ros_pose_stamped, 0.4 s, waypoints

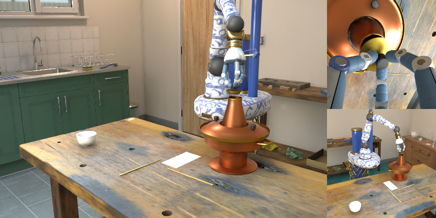R 405 291 1119, 25 17 -95, 92 -35 18, 15, tips 0 -15 146, 13 8 146, -14 8 146. Base. Camera 1640 963 1363, -73 -63 -24, -65 76 -2
pose: {position: {x: 0.4053, y: 0.2912, z: 1.1187}, orientation: {x: 0.807, y: 0.571, z: 0.153, w: 0.005}}
gripper: {position: 0.0153}
thumb: {thumb_x: 0.0000, thumb_y: -0.0150, thumb_z: 0.1461}
index: {index_x: 0.0133, index_y: 0.0078, index_z: 0.1456}
middle: {middle_x: -0.0142, middle_y: 0.0085, middle_z: 0.1464}
base: {forward: 0.0000, left: 0.0000, turn_left: 0.000}

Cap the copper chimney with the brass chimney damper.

pose: {position: {x: 0.4053, y: 0.2946, z: 1.1113}, orientation: {x: 0.807, y: 0.572, z: 0.149, w: 0.007}}
gripper: {position: 0.0006}
thumb: {thumb_x: 0.0000, thumb_y: -0.0018, thumb_z: 0.1392}
index: {index_x: -0.0018, index_y: -0.0003, index_z: 0.1374}
middle: {middle_x: 0.0033, middle_y: -0.0020, middle_z: 0.1361}
base: {forward: -0.0001, left: 0.0002, turn_left: 0.000}
